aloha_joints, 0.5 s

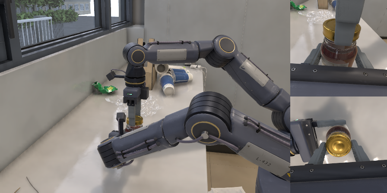R joints -7 51 26 51 -38 91 -148, 599 -101 943, 0 0 -100, -7 -100 0, 57. L joints -9 67 -2 60 66 71 60, 599 -111 880, -8 -97 -21, -100 9 0, 69. Torso joints 400. Camera 407 773 1331, 17 -93 -32, -98 -18 1
[-0.161, 1.168, -0.033, 1.044, 1.159, 1.231, 1.048, 0.62, -0.116, 0.883, 0.450, 0.893, -0.659, 1.584, -2.588, 0.52, 0.400]

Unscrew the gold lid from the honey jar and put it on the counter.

[-0.156, 1.163, -0.063, 1.033, 1.202, 1.208, 1.056, 0.53, -0.098, 0.855, 0.450, 0.848, -0.654, 1.639, -2.640, 0.43, 0.400]
